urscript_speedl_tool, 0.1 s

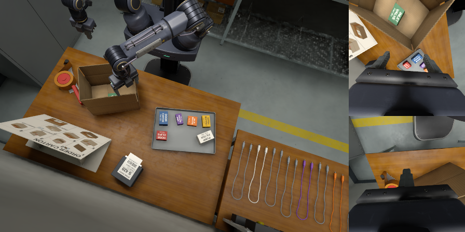R -406 915 765, 0 100 0, 95 0 -30, 0. L -166 842 427, 0 100 0, 77 0 64, 93. Base. Camera 1937, 6 94 33, 100 -6 0

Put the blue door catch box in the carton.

speedl(in_tool([0.000, 0.000, 0.000, 0.00, 0.00, 0.00]), a=5) # right
rq_move(255) # right
speedl(in_tool([-0.246, 0.119, 0.059, 0.05, 0.02, -0.80]), a=5) # left
rq_move(39) # left
set_base([0.000, 0.000, 0.00])
